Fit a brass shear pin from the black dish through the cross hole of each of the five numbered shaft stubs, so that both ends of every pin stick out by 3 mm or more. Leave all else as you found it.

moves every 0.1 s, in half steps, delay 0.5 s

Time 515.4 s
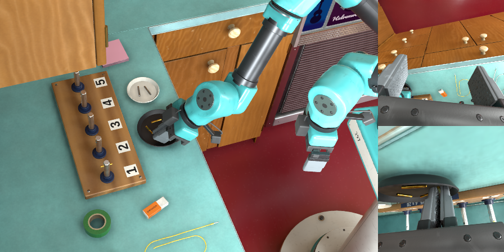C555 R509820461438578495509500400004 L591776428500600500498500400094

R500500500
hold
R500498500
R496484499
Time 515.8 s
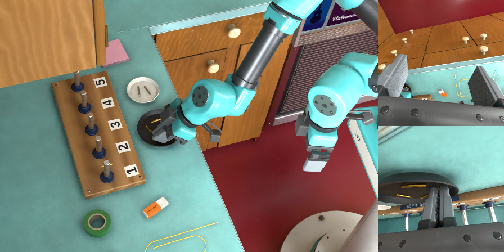C555 R509821461442581495509501400003 L592776428500600500498500400094

R490468498500496500500
R476458495500488500500
R464456492500478500500
R459462488500474500500
R458472490500474500500
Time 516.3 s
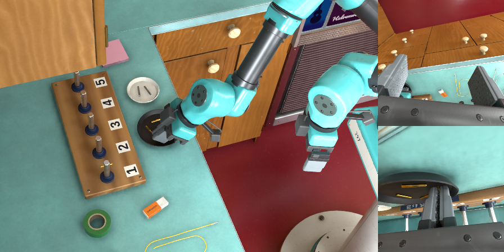C555 R509821461443582495509500400003 L591776428500600500498500400094

R458478490502474501500
R460480491502474501500
R461480492500476500500
R463480491500476500500
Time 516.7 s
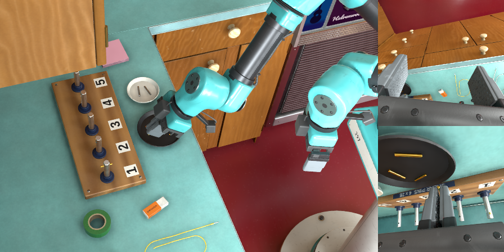C555 R504812460444582490518500402003 L591776428500600500498500400094

R463480491502476501500
R461482490500474500500
R458480487500472500500
R453478484500468500500
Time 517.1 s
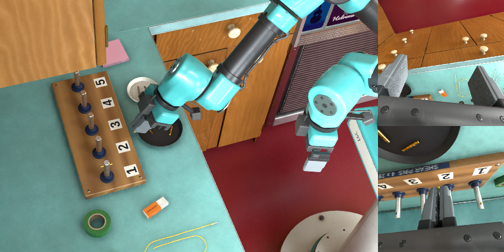C555 R495807458446582479537501407003 L592776428500600500498500400094

R458482480500470500500
R472492480500476500500
R485498487500486500500
hold
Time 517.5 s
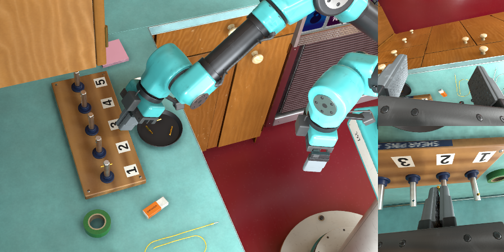C555 R486803456451582469553500415003 L592776428500600500498500400094

R500500500
hold
hold
R500502500
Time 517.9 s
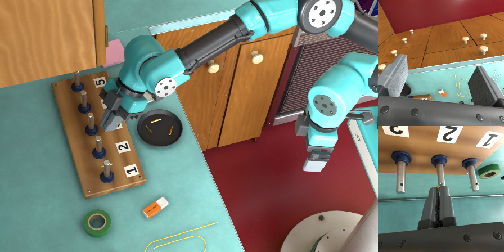C555 R478799452459582460570500429003 L592776428500600500498500400094

R498508499500502500500
R500512497
R501512498500502500500
R500510500
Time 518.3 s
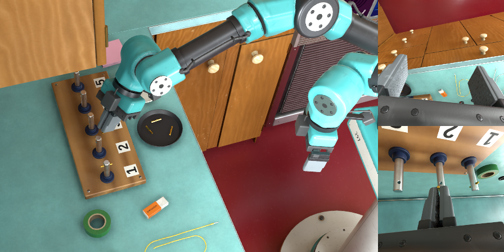C555 R477799452460582459571500430003 L591776428500600500498500400094

R498510499500504500500
R498510499
R500508497
R497506498
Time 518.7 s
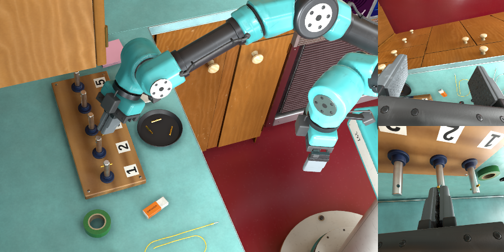C555 R477801451459582459571500429003 L592776428500600500498500400094

R497502498
R497500498
hold
R498502496
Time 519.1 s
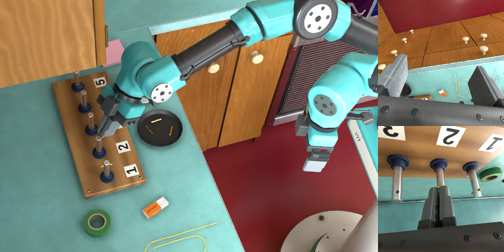C555 R477803451458582460569500428003 L591776428500600500498500400094

R497500498
R495500497
R495500497
R496500495
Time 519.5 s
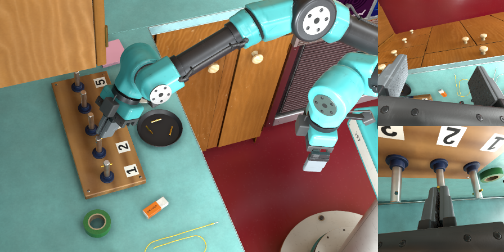C555 R476804451458582460569500428003 L591776428500600500498500400094

hold
hold
R500500500500500500510
R500500500500500500507
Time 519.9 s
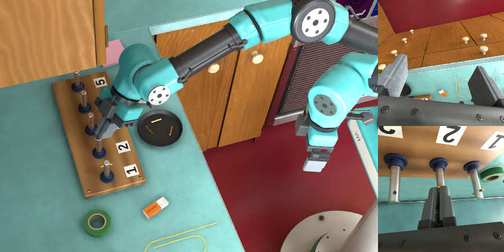C555 R475804450459582460569500428003 L591776428500600500498500400094

hold
R509504509
R522510521
R528514530
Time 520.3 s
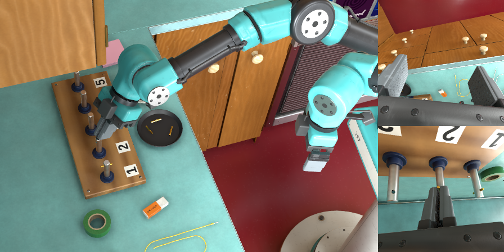C555 R475804450458582460569500428003 L591776428500600500498500400094

R531522532500500500490
R523522523
R510514510
R500508497
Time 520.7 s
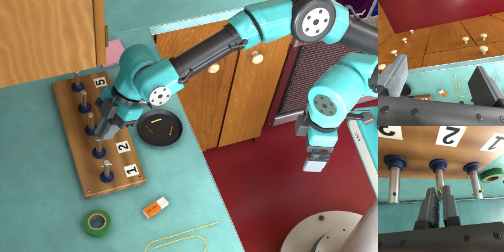C555 R476804451458582460569500428010 L592776428500600500498500400094

R493502493
R488500489
R489500488
R486496488
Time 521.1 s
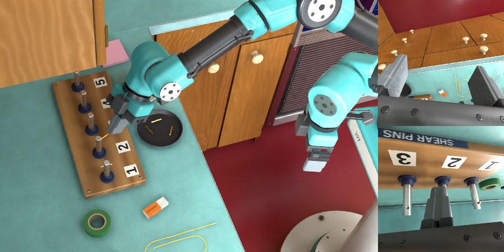C555 R482808456458582460569500428000 L591776428501600500498500400094

R490498490
R493500495
hold
hold
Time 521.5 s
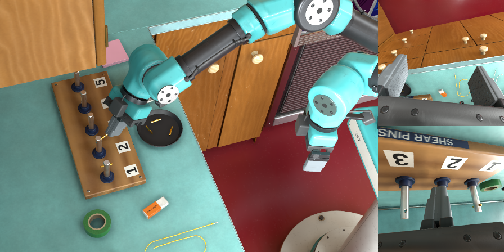C555 R480809455459582460569500428000 L591776428500600500498500400094

R502500501
R511500508500498500500
R523502519500496500510
R546504528499488502500
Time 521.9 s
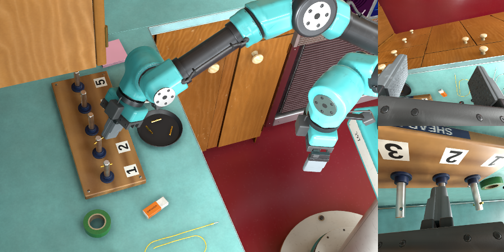C555 R478809453459582460569500428000 L591776428500600500498500400094

R567504533498478503500
R579506534498472503500
R581508530497468500500
R581508530497466500500
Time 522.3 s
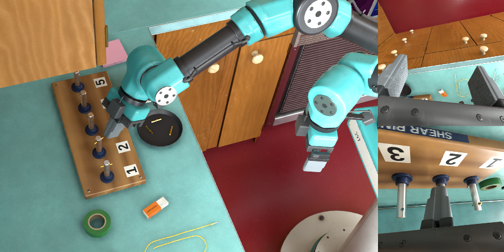C555 R480809454459582460570500429000 L592776428500600500498500400094

R580508529497466500500
R574508527497466500500
R563506522497468500500
R544504514496474499500
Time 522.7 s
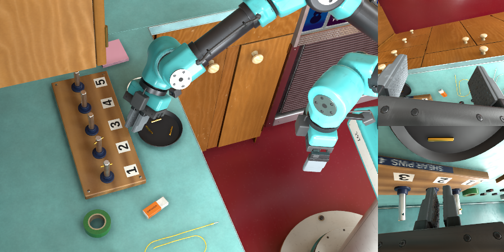C555 R495810461464580452581501441010 L591776428501600500498500400094

R527502510497482500500
R514502505
hold
hold
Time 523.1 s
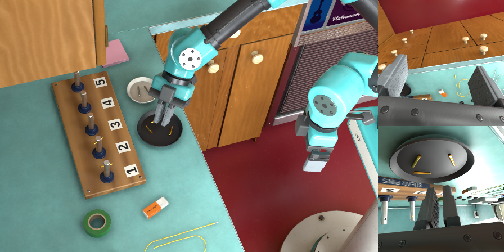C555 R512812467477579443593501463010 L592776428501600500498500400094

hold
R498516496500498497500
R497530493
R499536494
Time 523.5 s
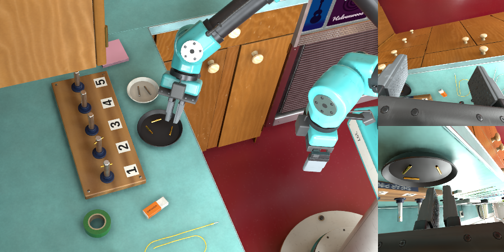C555 R517812469482578440596501473010 L591776428501600500498500400094

R501530496500498500500
R500522497
R498510499
hold
R500500500500500500490
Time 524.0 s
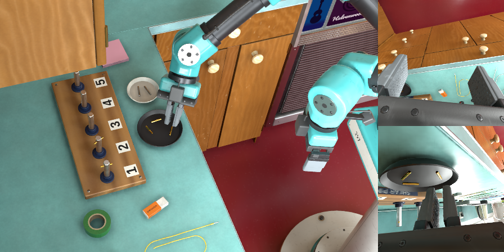C555 R517816468484578440597500474010 L591776428501600500498500400094

R500500500503500500500
R500500500506500499500
R501502498507500497500
R501502498508500499500
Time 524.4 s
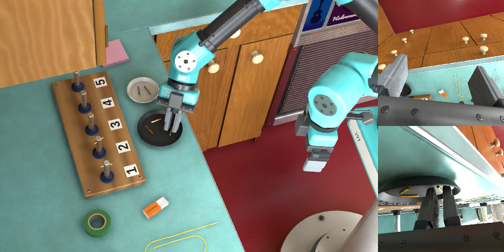C555 R517820468485578440597500475010 L592776428500600500498500400094

R501502498506500499500
R500500500
hold
hold
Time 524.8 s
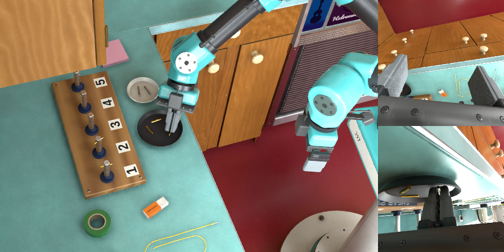C555 R516821468485579441597500475003 L591776428500600500498500400094

R497488498
R492474497500504500500
R484466498500512500500
R474466499500522500500
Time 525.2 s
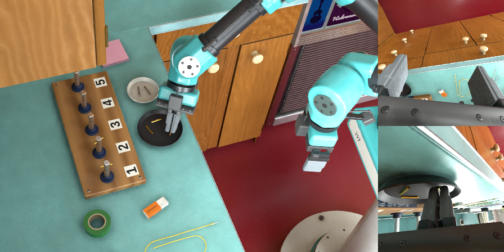C555 R517821468486582444597500475003 L592776428500600500498500400094

R465470497500530500500
R463476496500534500500
R461480497500534500500
R458482497502534501500
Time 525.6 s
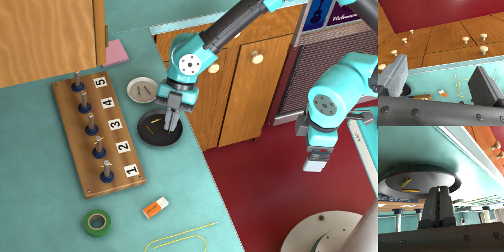C555 R515817467484582444596500473003 L592776428500600500498500400094

R456486496502536501500
R456486496500536500500
R458484497500536500500
R458482497500536500500
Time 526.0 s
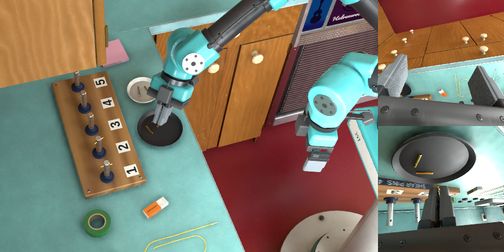C555 R508811467473582449587499452003 L592776428500600500498500400094

R458484497500536500500
R457486499500534503500
R458486497500534503500
R458486497499536502500
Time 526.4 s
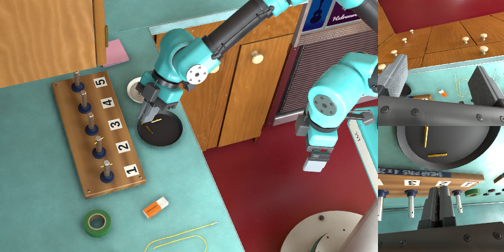C555 R498808466461582459572499430003 L591776428500600500498500400094

R458484497499536502500
R460484498500536500500
R460486498500534500500
R458490500500534500500
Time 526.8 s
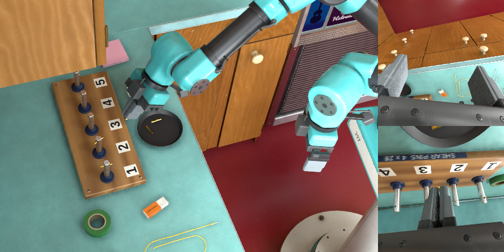C555 R489804465451582471551500414003 L591776428500600500498500400094

R466494500500528500500
R476498500500518500500
R486498500
hold
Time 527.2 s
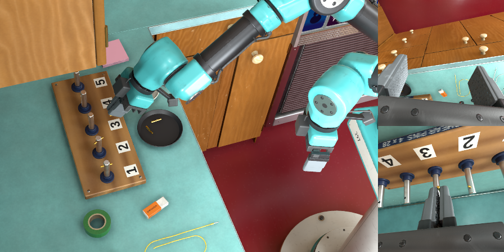C555 R480800465445582485526500403003 L592776428500600500498500400094

hold
hold
R499504502
R497508500
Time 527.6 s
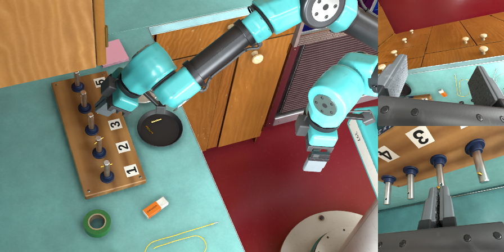C555 R473799465443582495509499400003 L591776428500600500498500400094

R497510500502502501500
R497510500
R497512500
R497512500
R498510499
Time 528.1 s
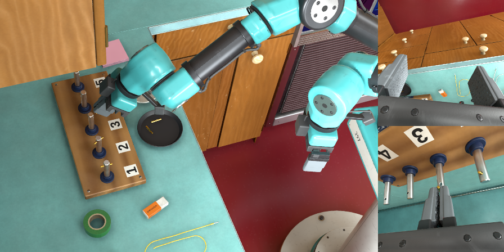C555 R473800465443582495509500400003 L591776428500600500498500400094

R496508499
R496504499
R496502499
hold
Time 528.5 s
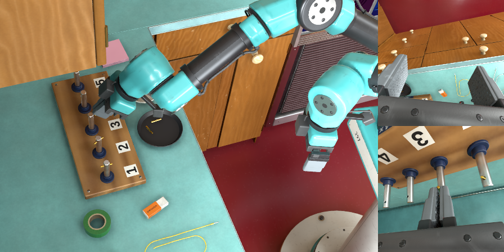C555 R472802465442582496508500400003 L592776428500600500498500400094

R497500500
R494498501
hold
R496500499
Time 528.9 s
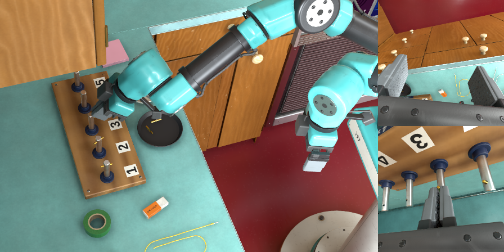C555 R471803465442582496508500400003 L592776428500600500498500400094

R494500498
R493500500
R500500500500500500500
hold
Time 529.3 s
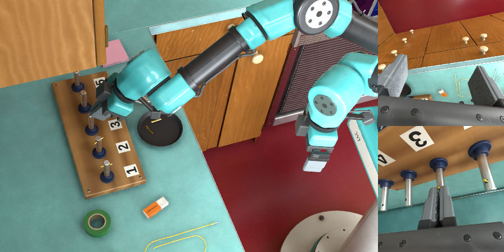C555 R471803464442582496508500400003 L591776428500600500498500400094

hold
hold
hold
hold
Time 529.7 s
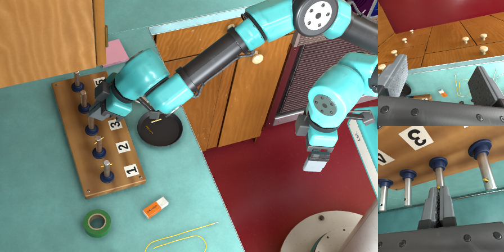C555 R470803464443582496508500400003 L592776428500600500498500400094

R500500500500500500510
R500500500500500500507
hold
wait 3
R519506501
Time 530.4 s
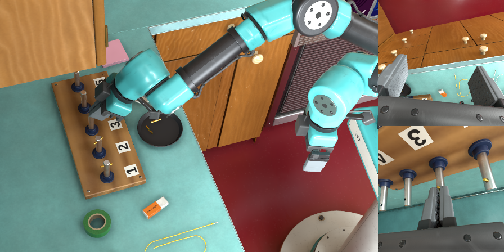C555 R470803464443582496508500400003 L592776428500600500498500400094

R537512504
R543516506
R541522504500500500490
R526518501
R508514499
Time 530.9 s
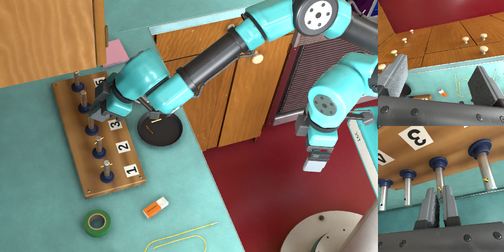C555 R471804464443582496508500400010 L591776428501600500498500400094

R496506499
R488500499
R481500499
R480500498
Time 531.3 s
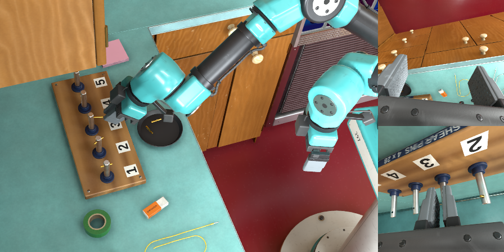C555 R479807465442582496508500400005 L592776428501600500498500400094

R480504498
R481508499
hold
hold
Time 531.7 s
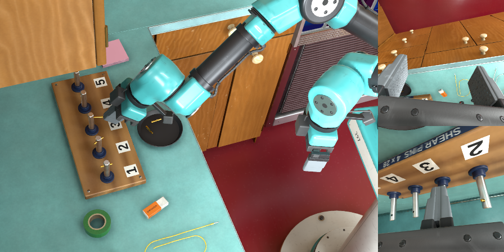C555 R478808465443582496508500400000 L592776428500600500498500400094

hold
R499506502
R507502500
R519504501
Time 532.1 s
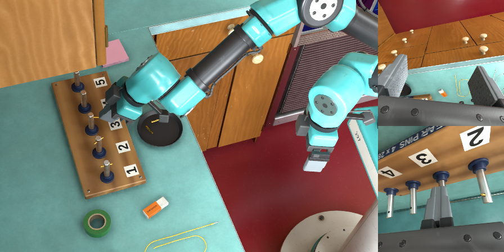C555 R476807465442582496508500400000 L592776428500600500498500400094

R523506502
R515508503
R504508501
R497504500
R494502498
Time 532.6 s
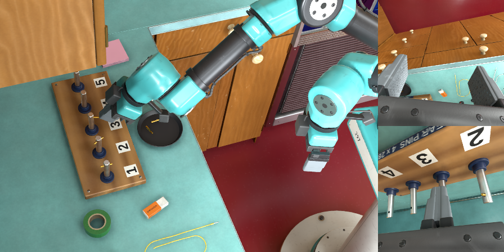C555 R476807465442582496508500400000 L592776428500600500498500400094

R491500499
R490500498
R490500500
R491500499
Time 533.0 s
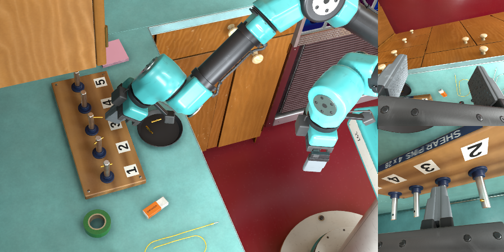C555 R479808465442582496508500400000 L591776428501600500498500400094

R490498500
R491500499
R491500499
R491500499
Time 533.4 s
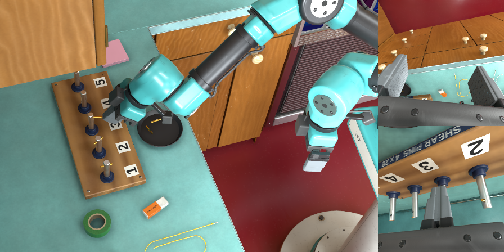C555 R478809465442582496508500400000 L592776428500600500498500400094

hold
hold
hold
R513500502
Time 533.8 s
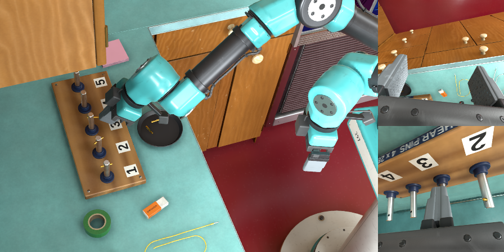C555 R476809465443582496508500400000 L591776428500600500498500400094

R533500506499498502510
R559504517499496504500
R579508526501492506500
R586510531499490504500
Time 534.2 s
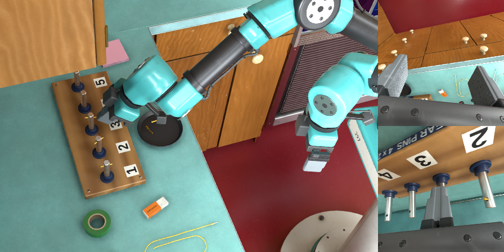C555 R475809465443582496508500400000 L592776428500600500498500400094

R585512533498490506500
R576512531498488506500
R565510526497488505500
R548508519498490503500
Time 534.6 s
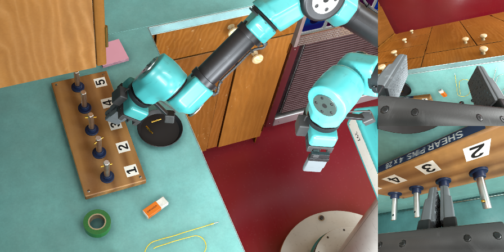C555 R482809466441581495509500400009 L591776428501600500498500400094

R530506514499492502500
R515504506
hold
hold
